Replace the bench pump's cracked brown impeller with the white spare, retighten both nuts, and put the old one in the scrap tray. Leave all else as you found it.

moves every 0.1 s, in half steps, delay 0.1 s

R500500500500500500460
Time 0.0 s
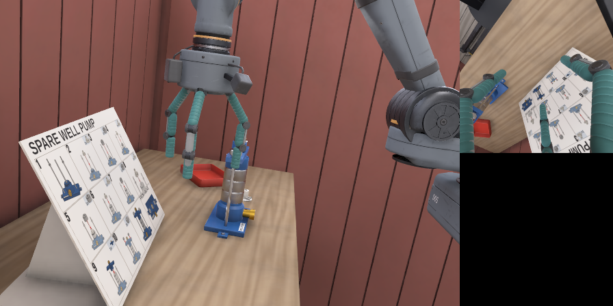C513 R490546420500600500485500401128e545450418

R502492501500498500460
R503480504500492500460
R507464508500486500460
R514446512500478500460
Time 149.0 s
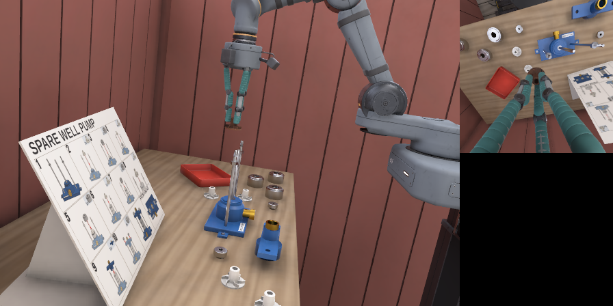C513 R505538530501600500537499407017e561450513

R482522605
R480526605
R482534601
R484542597
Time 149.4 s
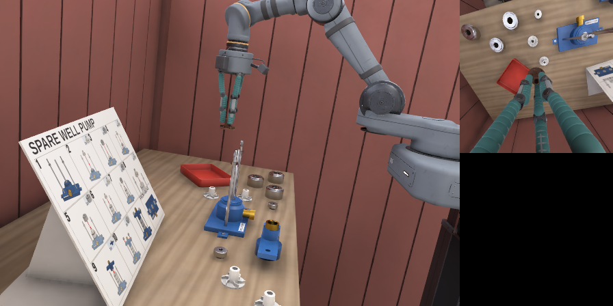C513 R502543550501600499537499407017e554459527

R484554593
R483566586
R484580571
R489588557
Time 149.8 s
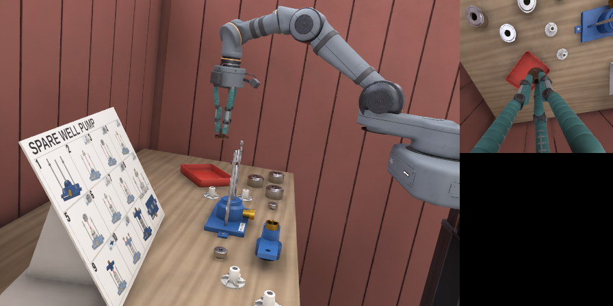C513 R499558569501600499537499407017e548472540

R493590537
R494584520
R496562507
R497540501
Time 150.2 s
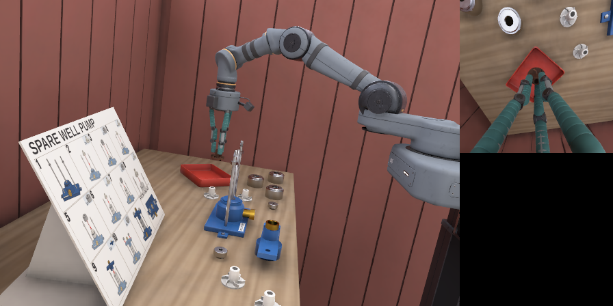C513 R498575575500600500537500407017e545482545

R498518499
hold
hold
hold
hold
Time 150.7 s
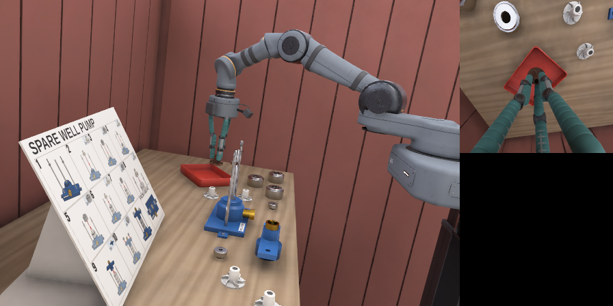C513 R498578575500600500537500407017e545483545

R500516500
R500534500
R500550500
R500556500
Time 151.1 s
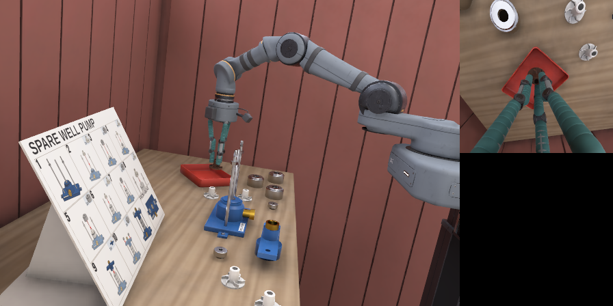C513 R498586575500600500537500407017e543487546

R500548500
R500534500
R500520500
R500510500
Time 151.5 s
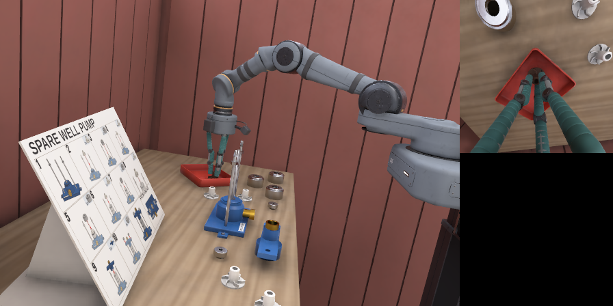C513 R498593575500600500537500407017e542491546

R500504500
R500502500
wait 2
R500502500500500500516
hold
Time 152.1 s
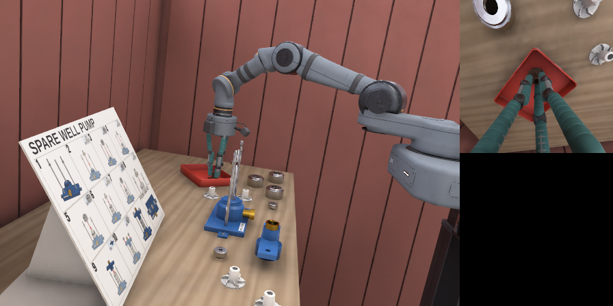C513 R498593575500600500537500407017e542492546

hold
hold
hold
hold
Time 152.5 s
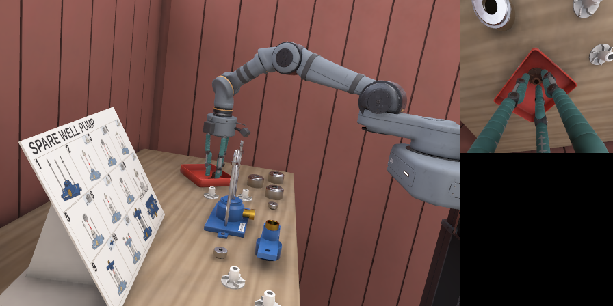C513 R498593575500600500537500407033e542492546

hold
hold
R500486500
R500468500
R500444500
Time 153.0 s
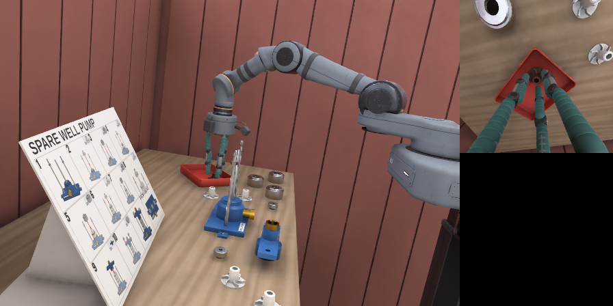C513 R498590575500600500537500407033e543490546

R504428497
R515422479
R532428460498500499507
R547448439
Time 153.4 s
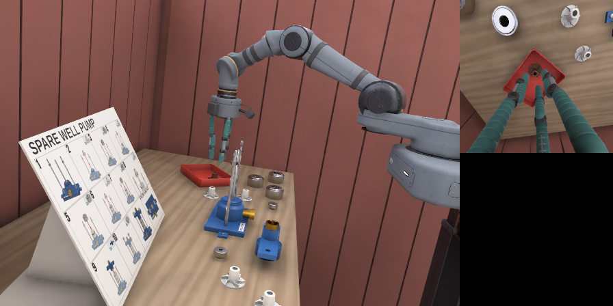C513 R501574570499600500537500407035e547475542

R557472424
R563490416
R563502416
R564516418
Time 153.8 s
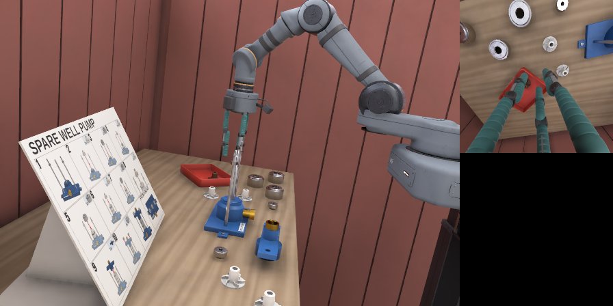C513 R514570553499600500537501407040e556459531

R558530426
R541548447
R524562467
R511554488
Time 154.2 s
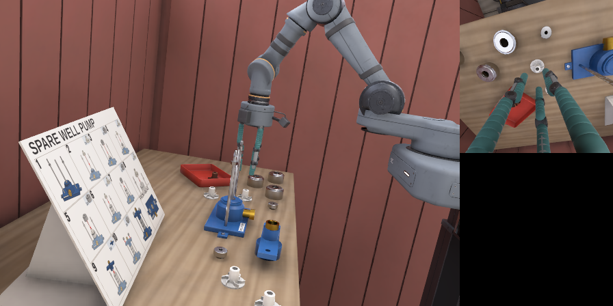C513 R523580541499600500537500407040e555458526

R504536497
R502516501
R500504500
hold
